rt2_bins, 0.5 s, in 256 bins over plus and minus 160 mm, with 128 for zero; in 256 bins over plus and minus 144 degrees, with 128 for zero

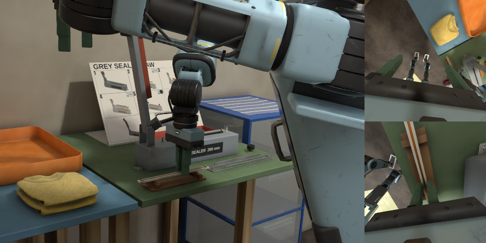R 314 -284 34, 0 1 -100, 71 -71 -1, 13. L 496 20 379, 0 0 -100, 0 -100 0, 110. Base. Camera 177 868 441, 12 -97 -23, -99 -13 4

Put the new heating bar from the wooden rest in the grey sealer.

0 125 113 184 128 128 128 237 128 128 128 128 128 128 0 128 128 128
